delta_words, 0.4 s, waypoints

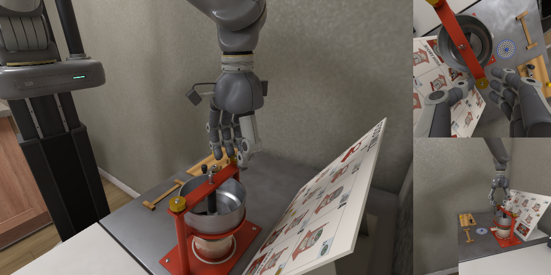R 54 230 424, -1 100 0, -35 0 94, 34, tips 0 -30 176, 30 27 178, 0 28 178, -30 27 178. Base. Camera 426, -2 41 91, 100 5 0

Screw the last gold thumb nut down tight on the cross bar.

R down 1 ccw 35 open 1t500500500i500500500m500500500r500499500 B500500501
